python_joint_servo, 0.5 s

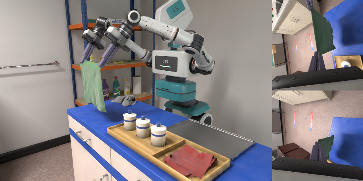R joints 127 15 -110 57 -73 72 -50, 678 -105 302, 57 9 -81, -82 1 -57, 2. L joints 117 22 -90 57 -83 75 -58, 683 115 302, 55 -24 -80, -82 2 -58, 2. Torso joints 219. Base. Camera 1114 934 404, -59 -77 -24, -79 61 -1
right.servo_j([2.221, 0.259, -1.919, 0.995, -1.275, 1.250, -0.878])
right.gripper.move(0.002)
left.servo_j([2.043, 0.377, -1.574, 1.002, -1.443, 1.316, -1.004])
left.gripper.move(0.002)
torso.move(0.219)
base.move(0.000, 0.000, 0.000)

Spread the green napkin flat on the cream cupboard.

right.servo_j([2.098, 0.202, -1.959, 0.886, -1.399, 1.043, -0.892])
right.gripper.move(0.000)
left.servo_j([1.932, 0.318, -1.596, 0.872, -1.542, 1.098, -1.093])
left.gripper.move(0.000)
